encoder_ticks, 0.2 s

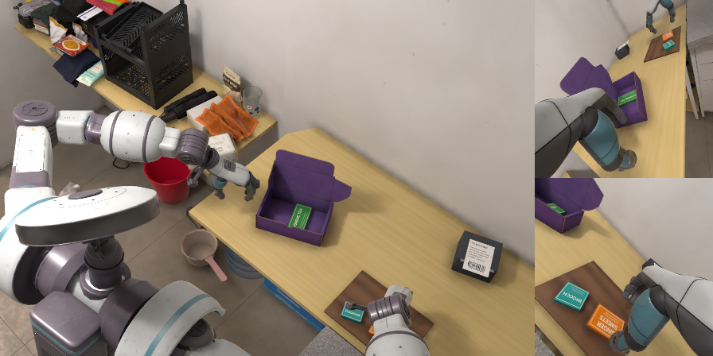R joints 67 92 -77 122 49 -44 41, 528 -499 990, 1 -12 -99, 100 9 0, 74, tips 22 11 153, 30 105 154, 6 105 155. L joints 83 54 -84 120 62 -53 15, 602 96 1021, 8 6 -99, -59 81 0, 60, tips 22 -17 153, 30 -98 154, 6 -98 154. Torso joints 550. Base. Camera -294 -599 2486, 53 34 -77, 57 -82 3
2814,3095,1169,3433,2602,1546,2518,74,22,11,153,30,105,154,6,105,155,2994,2659,1092,3408,2751,1449,2218,60,22,-17,153,30,-98,154,6,-98,154,550,0,0,2048

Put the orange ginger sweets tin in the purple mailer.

2790,3085,1153,3422,2556,1568,2556,68,22,14,153,30,103,155,6,104,155,2994,2658,1092,3407,2751,1449,2217,60,21,-18,153,30,-98,154,6,-98,154,550,0,0,2048
